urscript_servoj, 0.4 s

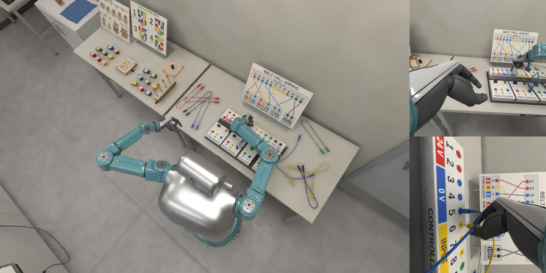R joints 85 8 -91 71 32 -81 41, 633 -75 921, 15 -53 -83, 95 31 -3, 1, tips 16 35 125, 16 57 126, 7 45 64. L joints 64 113 -68 131 129 -25 16, 377 323 1060, 6 -70 -71, -100 -9 0, 9, tips 15 -29 125, 15 -64 126, 6 -44 75. Torso joints 298. Base. Camera -71 -246 2387, 31 27 -91, 41 -90 -13
servoj([1.4865, 0.1340, -1.5807, 1.2423, 0.5565, -1.4119, 0.7118]) # right
rq_move(253) # right
set_thumb([0.016, 0.035, 0.125]) # right
set_index([0.016, 0.057, 0.126]) # right
set_middle([0.007, 0.045, 0.064]) # right
servoj([1.1233, 1.9684, -1.1790, 2.2898, 2.2566, -0.4430, 0.2786]) # left
rq_move(230) # left
set_thumb([0.015, -0.029, 0.125]) # left
set_index([0.015, -0.064, 0.126]) # left
set_middle([0.006, -0.044, 0.075]) # left
set_torso([0.298])
set_base([0.000, 0.000, 0.0000])

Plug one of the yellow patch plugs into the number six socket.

servoj([1.4716, 0.1242, -1.5869, 1.2225, 0.5460, -1.4026, 0.7170]) # right
rq_move(254) # right
set_thumb([0.016, 0.044, 0.122]) # right
set_index([0.017, 0.048, 0.123]) # right
set_thumb([0.015, -0.030, 0.125]) # left
